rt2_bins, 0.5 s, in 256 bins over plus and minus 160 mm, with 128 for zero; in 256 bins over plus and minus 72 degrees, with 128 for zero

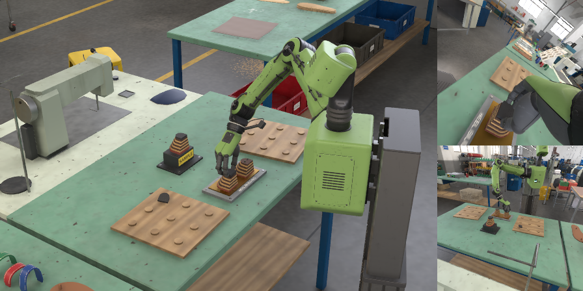R 424 -364 82, 1 3 -100, 38 92 3, 28, tips 16 24 124, 23 68 125, 5 65 124, -10 43 56. Base. Camera -7 1520 1283, 21 -84 -49, -97 -24 -1

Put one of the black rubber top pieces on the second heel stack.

0 127 130 127 128 128 128 221 128 128 128 128 128 128 128 128 128 128 128 128 128 128 128
